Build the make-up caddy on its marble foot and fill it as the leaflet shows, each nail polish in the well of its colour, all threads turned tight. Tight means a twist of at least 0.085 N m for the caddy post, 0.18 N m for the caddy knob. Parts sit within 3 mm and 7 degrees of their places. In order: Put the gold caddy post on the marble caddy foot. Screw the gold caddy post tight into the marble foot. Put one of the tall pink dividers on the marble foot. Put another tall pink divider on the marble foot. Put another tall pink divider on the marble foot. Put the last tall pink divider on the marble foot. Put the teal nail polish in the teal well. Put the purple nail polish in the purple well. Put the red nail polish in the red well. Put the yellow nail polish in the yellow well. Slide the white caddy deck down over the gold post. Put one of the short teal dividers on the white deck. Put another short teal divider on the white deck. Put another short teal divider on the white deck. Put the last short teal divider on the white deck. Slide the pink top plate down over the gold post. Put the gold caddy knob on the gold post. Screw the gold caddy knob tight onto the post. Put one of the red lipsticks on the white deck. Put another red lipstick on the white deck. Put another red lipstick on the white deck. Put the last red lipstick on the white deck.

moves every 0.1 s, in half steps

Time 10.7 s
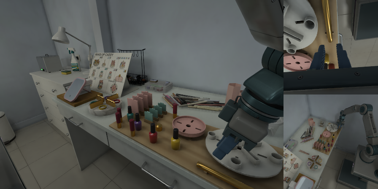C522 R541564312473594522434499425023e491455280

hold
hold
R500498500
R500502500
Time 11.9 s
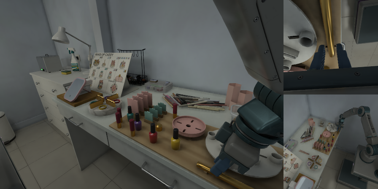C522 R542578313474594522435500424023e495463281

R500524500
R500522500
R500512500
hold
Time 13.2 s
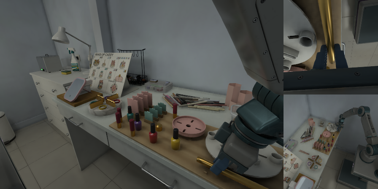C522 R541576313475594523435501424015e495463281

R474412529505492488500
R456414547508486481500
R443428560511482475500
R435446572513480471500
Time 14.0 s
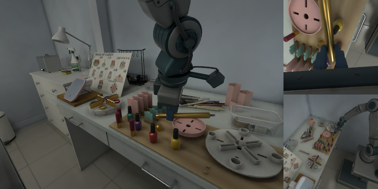C522 R516553341505594534465534413015e472433282

R424484581509476464500
R424488581508476462500
R425492582508478462500
R424494584505480462500
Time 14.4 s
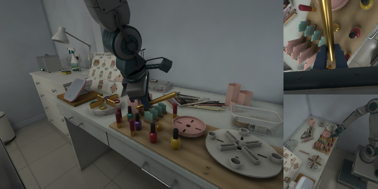C522 R500551358524588542490545411015e462426293

R422496582502480462500e438482601
R422496582501480460500e441492598
R424498578501482460500
R424500581501482460500
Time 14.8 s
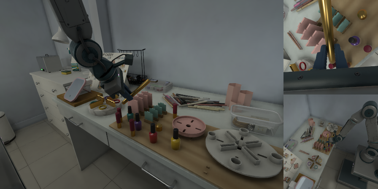C522 R484551375542578547516545412015e449424314

R422500582500482459500
R421500580497484458500e440526594
R421500578495484460500
R429502568496486464500
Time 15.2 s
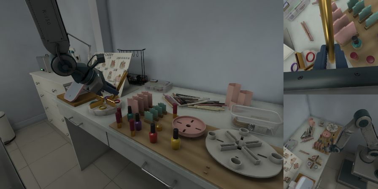C522 R468551392557564551539534414015e436429333

R440502560497490468500
R446502554497492471500e413530567
R448504553496492473500e376532563
R445504553496492473500e351538555
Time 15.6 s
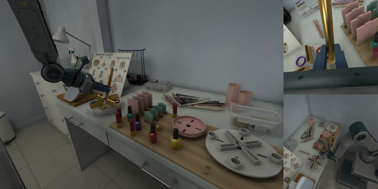C522 R457552404566553554550522416015e418435348

R448506550496494473500e338548543
R450508549496494473500e324562528
R450512549494494474500e310582514
R449512548494496474500e297606496
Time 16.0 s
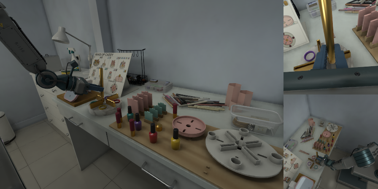C522 R447554414573542555557508418015e382448354

R455518542497496477500e315622484
R462526536498496481500e348632475
R481520521498498488500e405594479
hold
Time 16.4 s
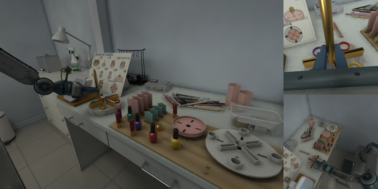C522 R440558420576534555559500419015e351472350

R502500499
hold
R501502502
R515502506e495516504
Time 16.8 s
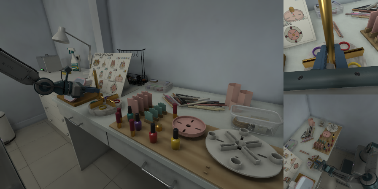C522 R440558421576534555559500419015e350473350

R527504511502500499500e495532509
R529514513e492544512
R525522511e492552512
R512526505e485550504
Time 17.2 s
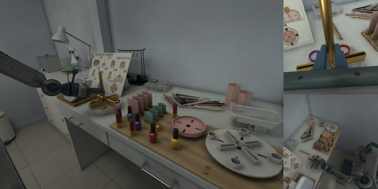C522 R446561423576533556559500419015e349481352

R504526502e488540502
R500522500e490536500
R500520500e487534497
R500512500
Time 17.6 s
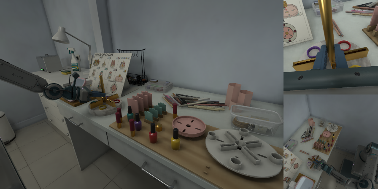C522 R446566423576533556559500419015e346489352

hold
hold
R502508499498500501525
hold
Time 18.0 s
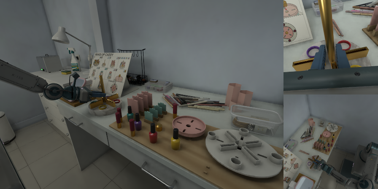C522 R446567423576534555559500419035e345490352

R502506499500500500500
hold
R499494498498498504500
R500484500492496512500e518448503
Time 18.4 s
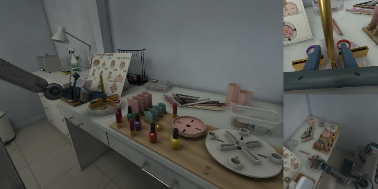C522 R446566423576534556559500420040e346489352

R501472502484496521500e534416503
R501466502476494530500e561378504
R500462500472492536500e589358502
R502460499471492537500e606358493
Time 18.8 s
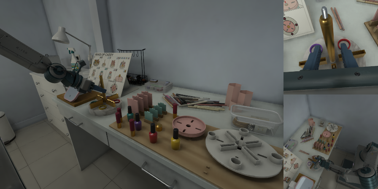C522 R446559423562560551563500423040e358466353

R502460499470492535500e615374488
R501462502467490535500e624390484
R501464502467490535500e630408481
R503466500467492535500
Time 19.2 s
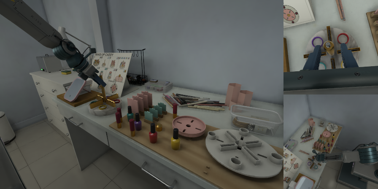C522 R446551423541584537568499427040e383443350

R500468500467492535500
R500472500467490535500e616470493
R498476501467490535500e603488503
R500480500465492534500
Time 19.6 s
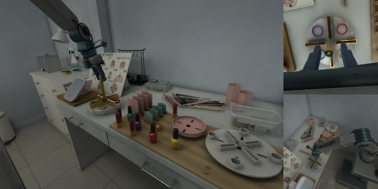C522 R446545423519596520573499431040e406435348

R498486501469492531500
R497494500473494524500
R499498498481496518500
hold
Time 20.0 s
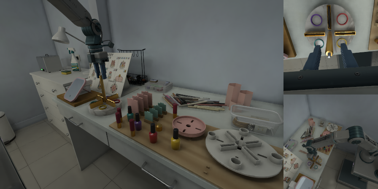C522 R446543423500600500576500435040e416440352

R498500501
hold
hold
R499508498
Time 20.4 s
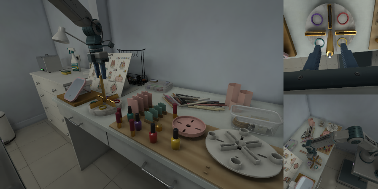C522 R446543423500600500576500435040e416440353

R497516500
R496518501498498501500e511508504
R497516500e515506503
R499510498500500500500e508502501
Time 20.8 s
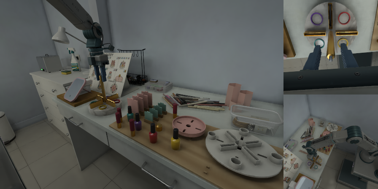C522 R445547423500600500576500435040e418442354

Re503500500
hold
hold
R500500500500500500460
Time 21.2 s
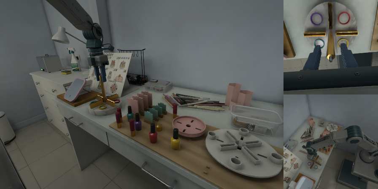C522 R445547423500600500576500435039e418441353

hold
hold
hold
R500500500500504500500
R500500500500524500500
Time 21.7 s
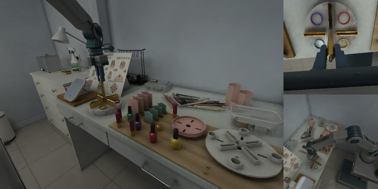C522 R445547423500600500575500434015e418442354

R500500500500552500500
R500500500500584500500
R500500500500608500500e464508509
R500500500500618500500
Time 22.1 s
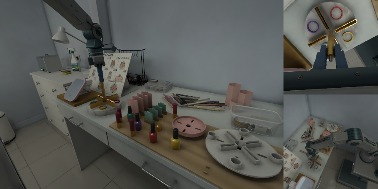C522 R445547423500600500539500408015e414443355

R498500501500620500500
R500500500500622500500e460514512
R500500500500622500500
R498500501502622499500
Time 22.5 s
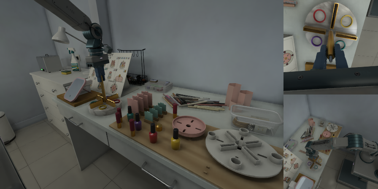C522 R445547423499600500443499418015e406445357

R501500502502622499500e460520512
R501500502500622500500
R501500502499622498500
R501500502499622498500e463524512
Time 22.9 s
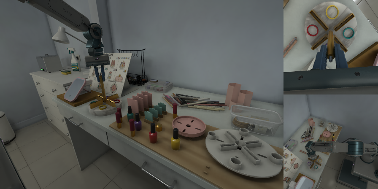C522 R445547423499600500400499493015e398449359

R501500502500622497500
R501500502500620497500
R503500503502620499500e466530512
R503500503502622499500
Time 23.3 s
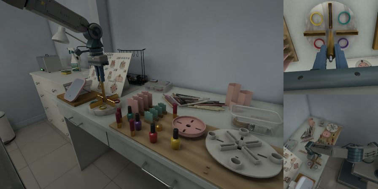C522 R445547423499600500432500573015e391455362

R503500503500622497500
R503500503502622499500e473532512
R504500502502622499500
R504500502500622497500e475534510
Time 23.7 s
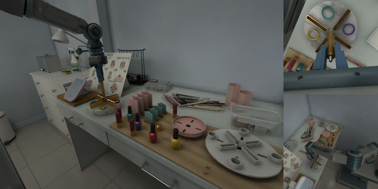C522 R445547423499600500515500599015e386461364

R504500502502622499500
R503500500502622499500e478534511
R503500500502618499500
R503500500500598497500
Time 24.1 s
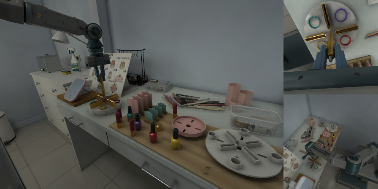C522 R445547423499600500580501560015e381467366

R503500500500570497500
R503500500499538498500
hold
hold
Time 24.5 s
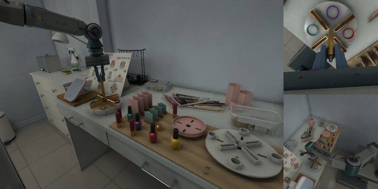C522 R445547423499600500598501520015e380469366

hold
R503500500499500498513
hold
hold
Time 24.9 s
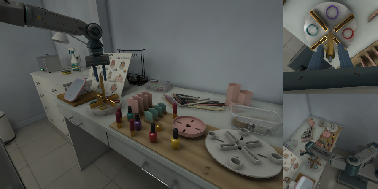C522 R445547423500600499598500520028e381469367

R502502499500498500500
R500502500500486500500
R500500500500462500500e502496499
R500498500500432500500
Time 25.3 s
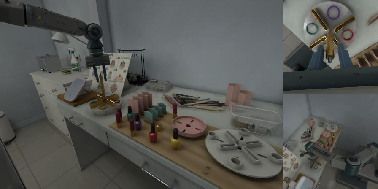C522 R445547423500600499595500532028e381469366

R500500497500402500500e511478494
R500500497500384500500
R502500499498380501500e519472492
R500498500498378501500
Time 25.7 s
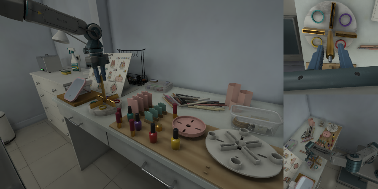C522 R445547423500600500544500590028e384463365

R500500500500378500500
R500498500500378500500e522470489
R502498499500378500500
R500500500498378501500e526474491
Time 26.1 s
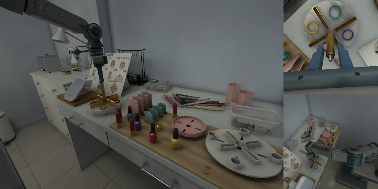C522 R445547423500600500468500595028e389457363

R502500499498378501500
R500500500500378500500
R500498500500378500500e528476490
R500498500499378498500
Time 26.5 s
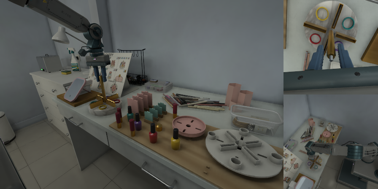C522 R445547423500600500403500523028e396451361

R498500501499378498500
R500500500500380500500e534480488
R502498499500380500500
R500500500498378501500
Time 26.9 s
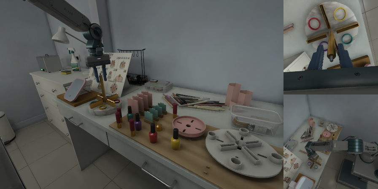C522 R445547423500600500421500439028e403447358

R500500500498378501500e535486492
R500500500500378500500
R499500498500378500500
R500498500500378500500e535488489
